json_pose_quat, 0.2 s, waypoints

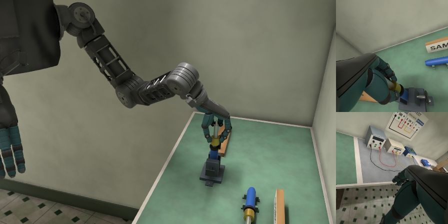R 605 -85 287, 0 0 -100, 100 0 0, 96, tips 15 -12 123, 21 106 124, 4 106 125, -13 107 122. L 580 471 138, 1 0 -100, -35 -94 0, 20, tips 15 -29 124, 23 -64 125, 6 -65 124, -10 -40 64. Base. Camera 1217 -104 633, -76 48 -43, 53 85 0
{"right": {"position": [0.605, -0.085, 0.287], "rotation": [0.000, 0.707, 0.707, 0.000], "gripper": 0.096, "thumb": [0.015, -0.012, 0.123], "index": [0.021, 0.106, 0.124], "middle": [0.004, 0.106, 0.125], "ring": [-0.013, 0.107, 0.122]}, "left": {"position": [0.580, 0.471, 0.138], "rotation": [0.000, -0.984, 0.176, -0.003], "gripper": 0.020, "thumb": [0.015, -0.029, 0.124], "index": [0.023, -0.064, 0.125], "middle": [0.006, -0.065, 0.124], "ring": [-0.010, -0.040, 0.064]}, "base": [0.000, 0.000, 0.000]}

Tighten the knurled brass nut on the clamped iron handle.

{"right": {"position": [0.605, -0.084, 0.287]}, "left": {"position": [0.580, 0.472, 0.138], "rotation": [-0.003, -0.916, 0.401, 0.002], "gripper": 0.005, "thumb": [0.016, -0.049, 0.117], "index": [0.022, -0.056, 0.122], "middle": [0.006, -0.058, 0.122], "ring": [-0.010, -0.040, 0.061]}}
